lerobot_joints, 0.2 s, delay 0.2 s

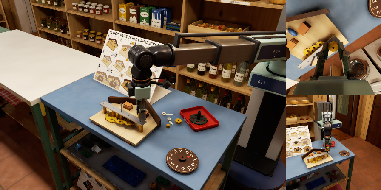R joints 27 96 169 169 0 -96 -167, 759 -359 109, 0 0 -100, 64 77 0, 26. Torso joints 584. Base. Camera 1303 66 621, -67 -52 -53, -61 79 0
{"j1.pos": 26.9, "j2.pos": 95.9, "j3.pos": 169.4, "j4.pos": 169.4, "j5.pos": 0.0, "j6.pos": -95.9, "j7.pos": -167.1, "grip.pos": 28, "t1.pos": 584.5, "forward.pos": 0.0, "left.pos": 0.0, "turn_left.pos": 0.0}

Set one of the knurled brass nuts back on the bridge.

{"j1.pos": 26.9, "j2.pos": 95.6, "j3.pos": 169.2, "j4.pos": 169.2, "j5.pos": 0.1, "j6.pos": -95.6, "j7.pos": -167.1, "grip.pos": 20, "t1.pos": 584.4, "forward.pos": 0.0, "left.pos": -0.1, "turn_left.pos": 0.0}
